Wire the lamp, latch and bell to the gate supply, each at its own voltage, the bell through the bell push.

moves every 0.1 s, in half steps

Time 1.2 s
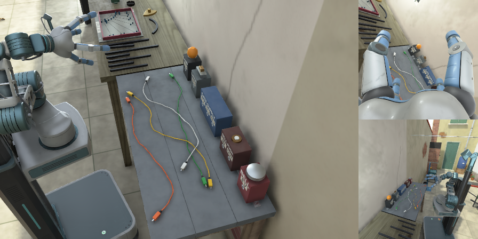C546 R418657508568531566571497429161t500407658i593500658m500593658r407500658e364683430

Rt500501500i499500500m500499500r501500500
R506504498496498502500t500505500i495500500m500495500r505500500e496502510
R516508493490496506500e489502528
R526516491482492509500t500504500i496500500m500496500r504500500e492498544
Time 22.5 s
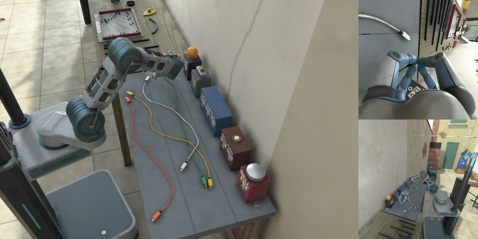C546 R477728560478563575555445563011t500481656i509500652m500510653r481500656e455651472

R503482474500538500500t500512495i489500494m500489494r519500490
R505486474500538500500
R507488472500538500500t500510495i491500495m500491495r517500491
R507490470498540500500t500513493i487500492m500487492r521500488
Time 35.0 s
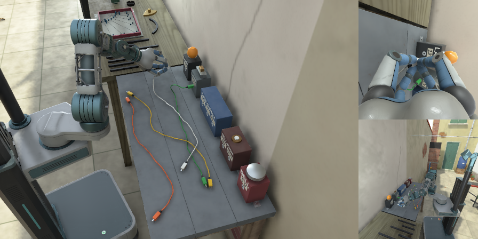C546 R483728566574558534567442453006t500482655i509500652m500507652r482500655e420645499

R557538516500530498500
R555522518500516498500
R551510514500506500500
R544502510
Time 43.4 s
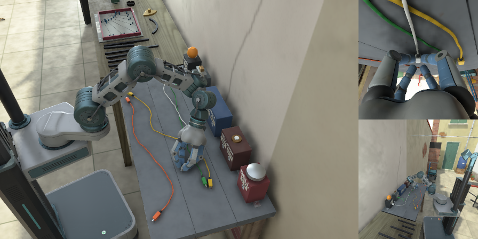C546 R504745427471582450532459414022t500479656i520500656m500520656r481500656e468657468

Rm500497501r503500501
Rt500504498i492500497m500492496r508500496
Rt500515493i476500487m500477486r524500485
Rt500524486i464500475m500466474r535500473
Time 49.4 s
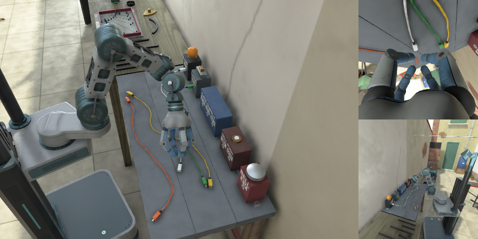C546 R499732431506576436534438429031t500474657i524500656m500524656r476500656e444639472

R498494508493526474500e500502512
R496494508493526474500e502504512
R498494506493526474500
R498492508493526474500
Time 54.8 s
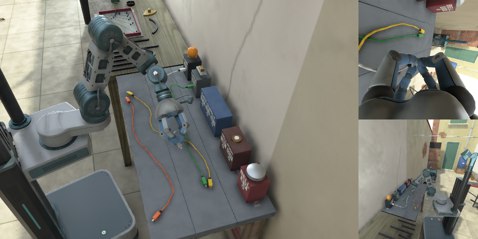C546 R499725443532557425451442435010t500481656i510500653m500510653r481500656e437638485

R500494544500462500500t500510496i492500495m500491495r517500491
R502496544500462500500e459488474
R503496536500468502500t500511494i490500493m500489493r519500489e474494455
R501498524500476502500e488498450
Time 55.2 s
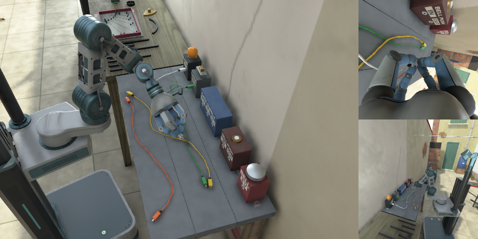C546 R499724452551557436471442424010t500481656i510500652m500510653r481500656e429635480

R501500520502480500500t500514493i486500491m500486491r523500487e490498458
R501500524502480500500t500513494i488500493m500488492r521500488e489498464
R501500532500472500500t500510496i492500495m500492495r516500491e484500463
R504500540500464500500e482500457
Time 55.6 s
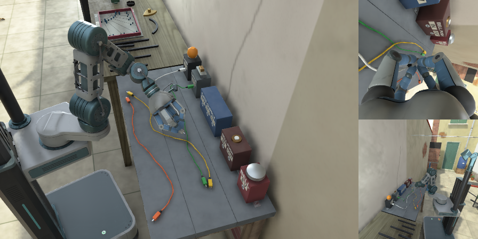C546 R500724458561558446484442420010t500481656i510500652m500509652r481500656e426635472

R504500544500462500500e480498457
R504502544500460502500t500513493i488500492m500488492r521500488e480498461
R506504544500460502500t500516492i484500490m500484490r525499485e482500461
R506504544502460500500t500513494i488500493m500488493r521499488e484500463
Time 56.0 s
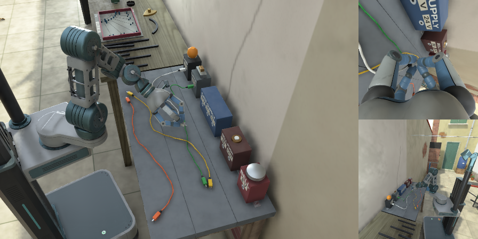C546 R501724468574558465508442419010t500481656i509500652m500509652r482500656e422635463

R508506542502460500500t500515492i484500490m500484490r525499485e487500465
R510508544500460500500t500518490i481500487m500481487r528499482e489502466
R512512542500460500500t500515492i484500490m500484490r525499485
R514514537502460500500t500518491i481500487m500481487r528499482
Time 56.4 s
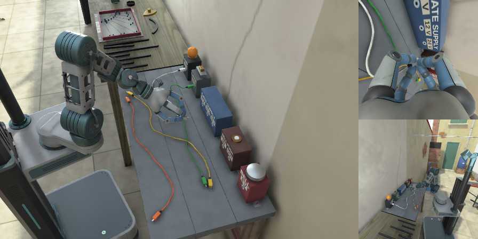C546 R503726477581558488530442424009t500481656i509500652m500509652r482500656e420635457

R517520533502460500500t500520488i477500483m500477483r532499478
R525528527500460502500t500523486i474500480m500474480r535499474
R539536522500460502500t500524485i473500478m500473478r536499472
R551538516502464500500t500523486i473500479r536499473
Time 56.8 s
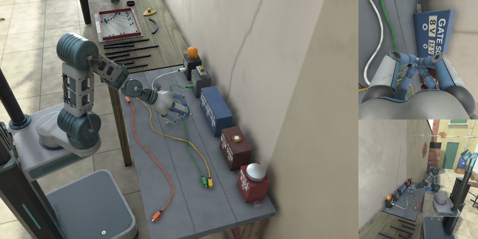C546 R509731484580558511551442436008t500481655i508500652m500509652r482500655e423636454

R557526512502478500500r536499473e533534477
R557512512500490500500
R542504508
R539502512
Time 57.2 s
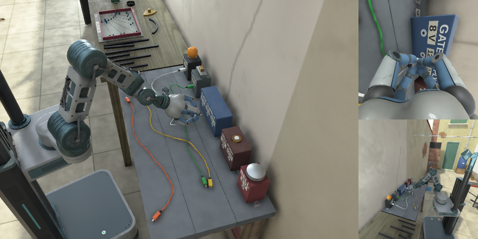C546 R519735487579558519557442442008t500481655i508500652m500508652r482500655e430641453

R528500507t500518490i480500485m500480485r529499480
R520498503t500513494i487500492m500487492r522499487
R518500505t500509496i493500496m500493496r516499491
R518500505r516499491
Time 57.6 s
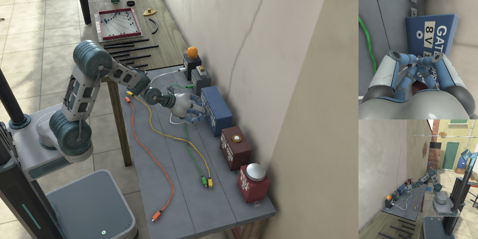C546 R524735488579558520557442442009t500481656i509500652m500509652r482500656e433642453

R522498503502500498500t500512494i488500492m500488492r521499488
R524500505t500515492i484500489m500484489r525499485
Rt500518490i480500486m500480486r528499482
Rt500521488i477500483m500477483r531500479
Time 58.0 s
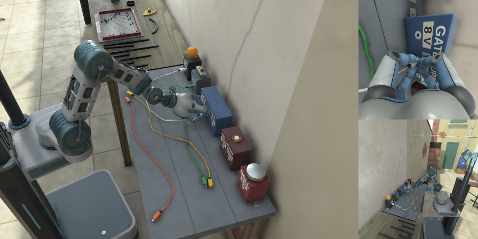C546 R525735489578559520558443442009t500481655i509500652m500509652r482500655e434643453

R518500503t500523486i474500480m500474480r534500476
Rt500524485i473500478m500473478r536500474
Rt500524486i473500479
R520500503
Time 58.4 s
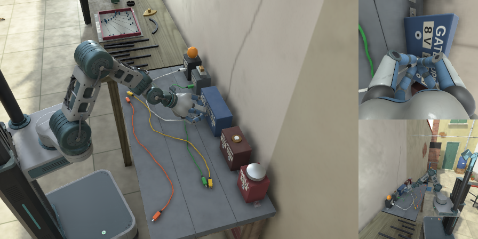C546 R525735489578559520558443442008t500482654i508500652m500509652r482500655e434643453

R526500505
R526502505
R526500505
R528500507
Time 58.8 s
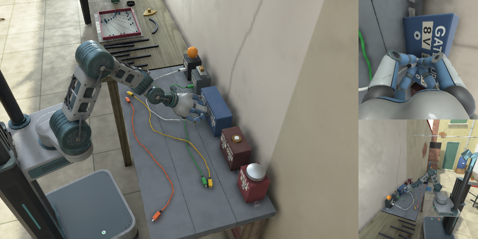C546 R526735489578559520558443442008t500481655i508500652m500509652r482500655e435643454

hold
hold
R530500507
R536500509
R540502510
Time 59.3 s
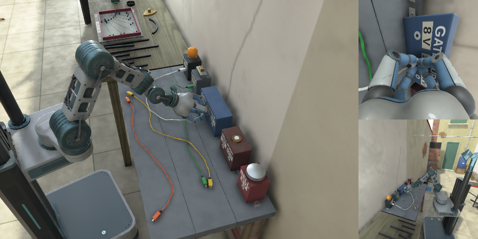C546 R527735489577560520559443442008t500482654i508500652m500509652r483500654e435643454

R543502512
R543504512502500494500
R540504510t500518491i479500485m500479485r528500483
R524502505t500506497i493500495m500492495r510500495
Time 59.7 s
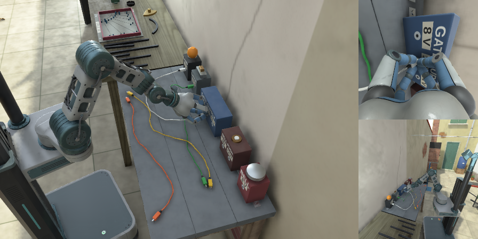C546 R527735489577560520559444442009t500481654i509500652m500509652r482500654e435643454

R510500502t500499500i501500500m500501500r499500500
R504500500t500497500i503500500m500503500r497500500
R502500500t500496500i504500500m500504500r496500500
R500500498t500490502i514500503m500514503r491500502
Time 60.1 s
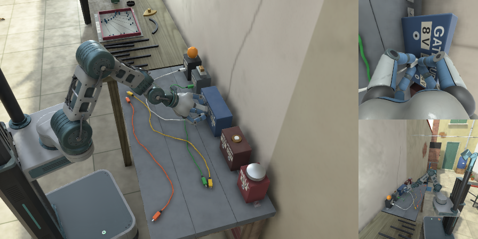C546 R527735489579558520558443442016t500477654i512500652m500512652r478500654e434643454

R496498498t500488503i516500505m500517505r488500503
R490494496t500493503i519500506m500520506r491500503
R486492495t500499501i519500505m500519505r497500501
R480492493i517500504m500518504
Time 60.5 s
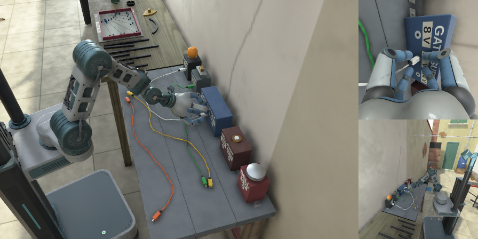C546 R524734488579558520557442442043t500468657i530500657m500530657r468500657e433642453

R478494493i514500503m500514503r501500500
R482496497i503500501m500502501
Ri496500499m500495499
Ri493500499m500493499
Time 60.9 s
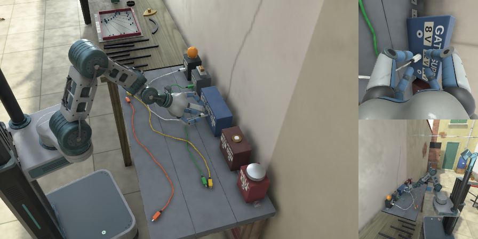C546 R521733488579558520557442442047t500469657i535500658m500535658r469500657e430641452

Rm500495499
hold
R492494496t500502499i496500499m500496499r503500499
R478480493t500512496i483500493m500482493r517500493
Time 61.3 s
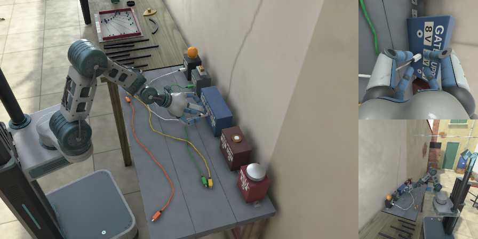C546 R520733487579558520557442442041t500470657i530500657m500530657r471500657e429640451

R461466484492504498500t500504499i493500498m500493498r506500498
R449458472480510497500t500512495i481500491m500481491r519500492
R452460464472514497500t500499501i500500501m500500501r499500501
R468466453468518499500t500507498i489500496m500489496r510500496
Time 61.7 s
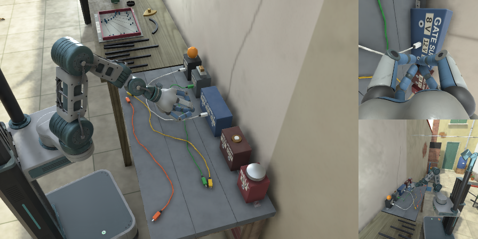C546 R511725482581558509553435446017t500480653i515500651m500515651r485500652e420636448

R482476449466518501500t500492504i512500506m500512506r488500506
R492482446464518503500t500493503
R498484444464518507500r488500505
R502486442464520509500
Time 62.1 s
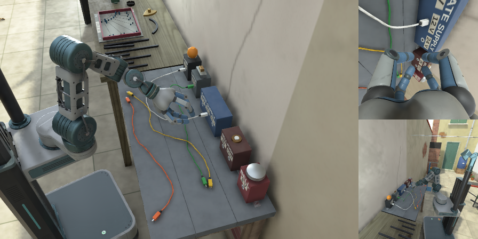C546 R509720468578560482549423459034t500473657i526500657m500526657r474500657e418635450

R504488442466520511500
R506490444467518513500
R508492442469518517500
R510492442471518519500
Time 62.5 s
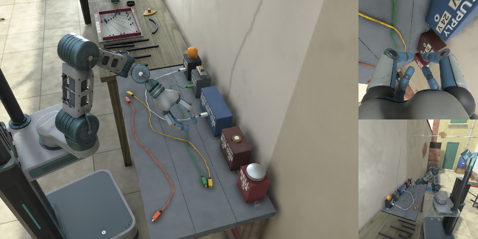C546 R510719455567561458553421470036t500472657i527500657m500527657r473500657e423636454

R512494441473518521500
R514494443475518523500
R516494443477518525500
R516494441477518527500
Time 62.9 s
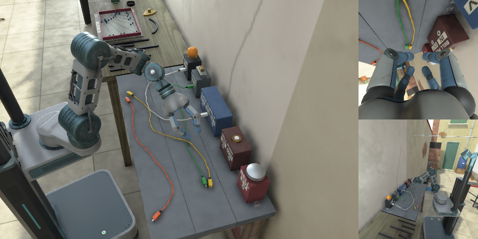C546 R512717444552562442562425476036t500472657i527500657m500527657r473500657e431639459

R516496441479518529500
R518498443483518531500
R524500441485516529500
R529502435489514528500e568538507
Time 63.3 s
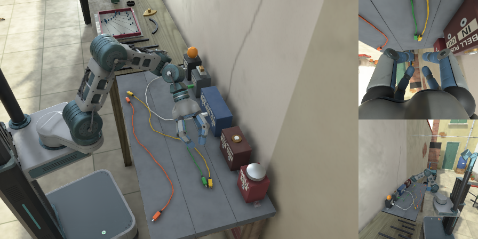C546 R516717430528563427576439476036t500472657i527500657m500527657r473500657e443643464

R530504439491512522500
R526508455494506512500
R519508477498502504500
hold
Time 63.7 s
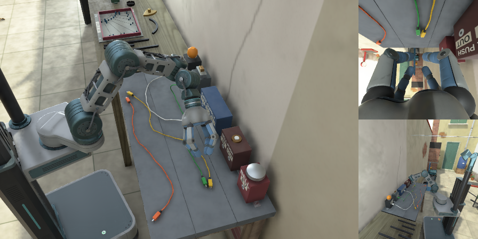C546 R520718421518563425580446474036t500472657i527500657m500527657r473500657e453649464

hold
hold
R500500500
hold
R502510498
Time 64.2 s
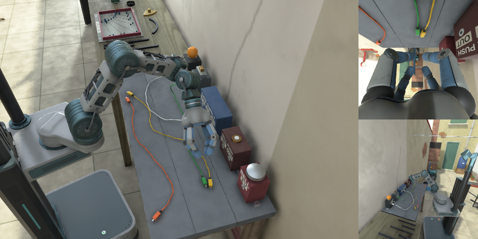C546 R520718421519563425579445474036t500472657i527500657m500527657r473500657e453649464

R502526494
R502552488500498500500
R501574484
R503582484500496500500
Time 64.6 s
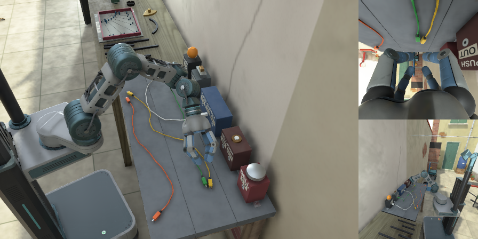C546 R521728419519563425580445474036t500472657i527500657m500527657r473500657e456652463

R503574486
R502556490
R500538494
R502524494
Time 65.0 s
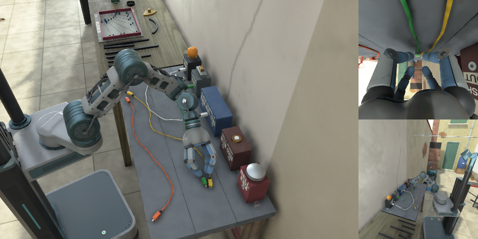C546 R521741417520563425580445476036t500472657i527500657m500527657r473500657e460657463

R502516490
R503510486
R505504482
R505504482t500511500i490500500m500489500r511500500
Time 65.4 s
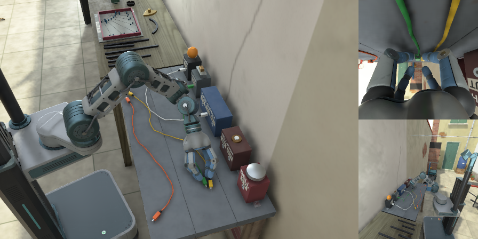C546 R522743414520563425580445475036t500473657i527500657m500527657r473500657e461659461

R505508482t500506498i490500496m500490496r510500496
R504508488t500516493i476500488m500475488r525500488
Rt500519490i471500484m500472484r528500484
Rt500513494i479500490m500485492r515500492
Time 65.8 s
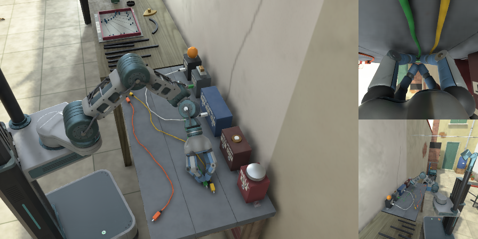C546 R523745411520563425580445475010t500481655i518500655m500509651r491500651e462659460

Rt500513494m500490495r510500495
Ri479500489m500489494r511500494
Rt500514493i478500487m500488493r512500493
Rt500515493i477500487m500487492r513500492
hold
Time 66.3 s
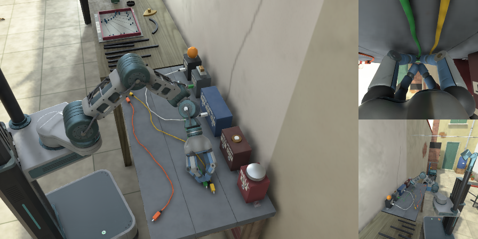C546 R523745411520563425580445475010t500481656i518500656m500509652r490500652e462659460

Rt500516492i475500486m500486491r514500491
R500498500t500517491i474500484m500485490r515500490
R500486500m500484490r516500490
R498470502500498500500i473500483m500483489r517500489
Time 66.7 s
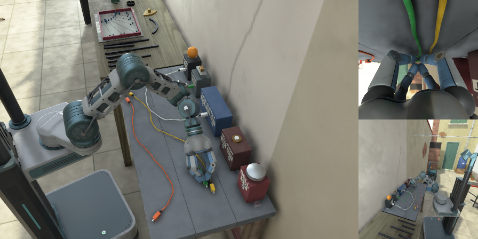C546 R523743411520563425580445476009t500481656i518500656m500509652r491500652e461659460

R494452504500492500500t500518490i472500482e467472487
R488440510500484500500t500519490i471500482m500482488r518500488
R481438519500474500500t500519489i471500481m500481487
R477446531500466500500t500520489i470500481r519500487
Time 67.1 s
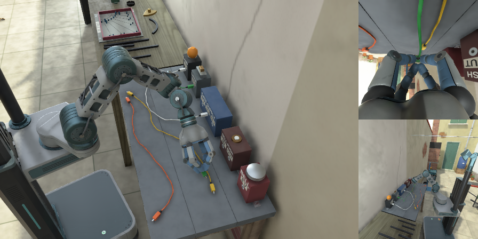C546 R520731415531563429583445488009t500481656i518500656m500509652r491500652e451650457

R476460539500464500500i469500480m500480486r520500486
R476472545500464500500t500523487i466500476m500477483r523500483
R478480551500462500500t500524485i464500474m500475481r525500481
R480486553500462500500i464500473m500474480r526500480
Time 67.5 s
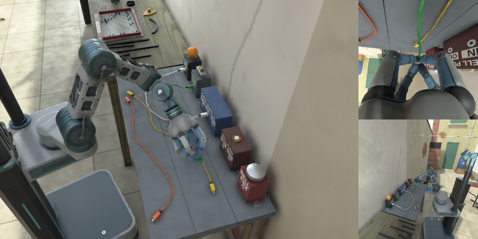C546 R516725425550563440583445511008t500481655i518500656m500508651r491500651e436641453

R482492553500462502500t500525484i463500472m500474479r526500479
R484494553500462502500t500525485
R484494555500462500500
R484496555502462500500
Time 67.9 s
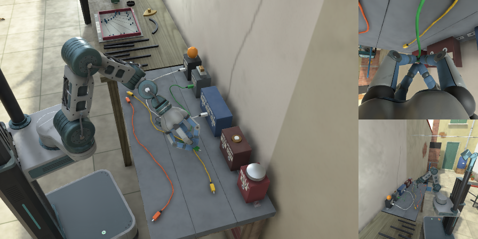C546 R513724437564563456576445533008t500481655i518500656m500508651r491500651e426637449

R486498555502462502500
R488500555500462502500
R488500555500462500500
R490502554500462500500
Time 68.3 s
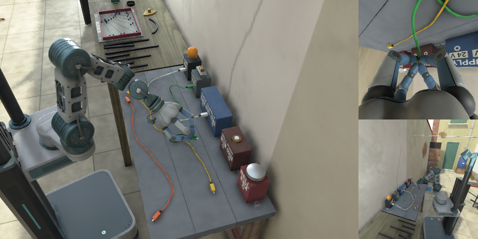C546 R510724449574563475565445553008t500481655i518500656m500508651r491500651e419635444

R492504554500462500500
R494508554500462502500
R496512554502462502500
R500514552502462500500
